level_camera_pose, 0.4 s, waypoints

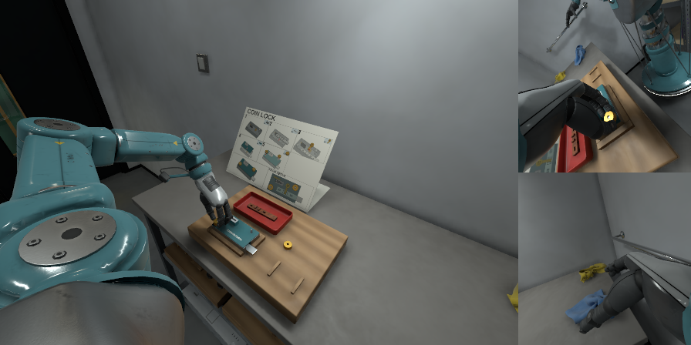R 443 343 -105, -16 53 83, 97 -6 22, 96, tips 15 -12 123, 21 106 124, 4 106 125. L -124 482 475, 0 100 0, -79 0 61, 17, tips 16 -32 123, 24 -64 125, 7 -64 125. Base. Head 55 34. Camera 570, 0 55 83, 100 0 0
R611586224484553583597494522096t500500500i500500500m500500500 L469620369500600500421500561017t500500500i500500500m500500500 B500500500 E500500

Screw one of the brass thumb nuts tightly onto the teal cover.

L469621369500600500494500600003t501482494i499509498m500508498 E499500
